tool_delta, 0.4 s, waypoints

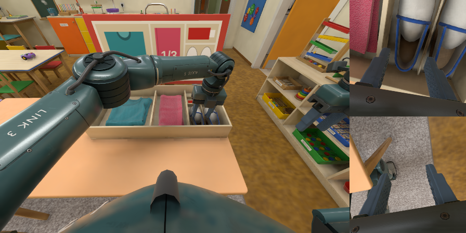R 385 269 230, -1 100 1, 100 1 2, 51. L 110 361 377, -10 99 7, 99 10 2, 50. Base. Head -3 45. Camera 449, 0 71 71, 100 0 0

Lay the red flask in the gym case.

L502491456499500497500 B500500500 E501500
